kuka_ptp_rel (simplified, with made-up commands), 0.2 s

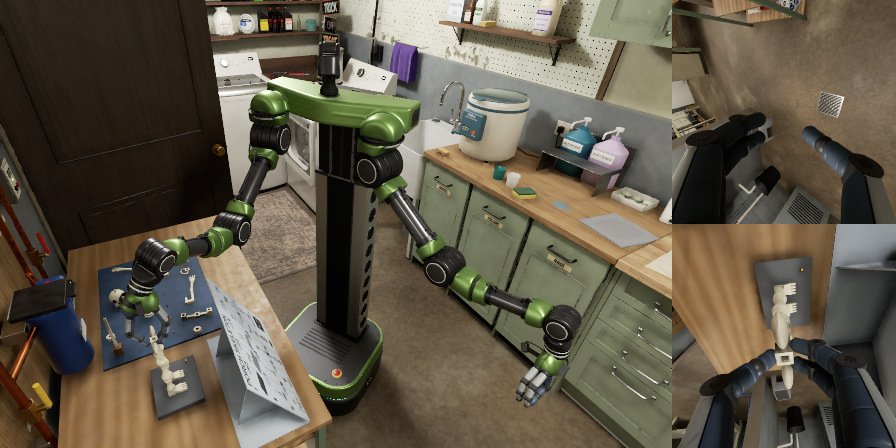R joints -12 50 67 -17 -81 -135, 785 -75 233, 9 22 -97, -86 52 3, 12, tips 0 -14 145, 12 15 146, -12 14 146. L joints 76 45 55 0 -90 -103, 330 834 107, 60 -17 -78, -65 46 -60, 40, tips 0 29 146, 12 -28 147, -12 -28 147. Torso joints 579. Base. Camera 1127 684 1069, -72 -42 -55, -52 85 2

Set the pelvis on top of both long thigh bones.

R: PTP_REL {A1 -0.05, A2 -0.40, A3 0.07, A4 -0.31, A5 0.35, A6 0.64}
R: GRIP(0.0)
L: GRIP(40.0)
